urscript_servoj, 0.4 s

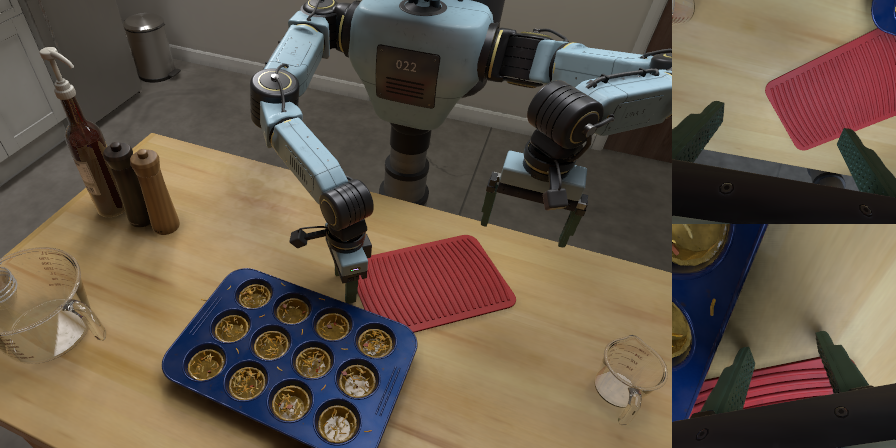R joints 87 -2 -98 54 -87 82 -73, 526 31 19, -1 0 -100, -77 -63 1, 60. L joints 117 53 -103 93 107 -98 40, 462 311 221, 0 0 -100, 0 -100 0, 110. Torso joints 289. Camera 1110 265 795, -66 -28 -70, -39 92 -1
servoj([1.5226, -0.0361, -1.7108, 0.9510, -1.5245, 1.4385, -1.2718]) # right
rq_move(116) # right
servoj([2.0465, 0.9177, -1.8046, 1.6257, 1.8636, -1.7035, 0.6938]) # left
rq_move(0) # left
set_torso([0.289])

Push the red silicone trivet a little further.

servoj([1.5041, -0.0473, -1.7180, 0.9254, -1.5327, 1.4242, -1.2846]) # right
servoj([2.0452, 0.9165, -1.8049, 1.6222, 1.8634, -1.7031, 0.6914]) # left
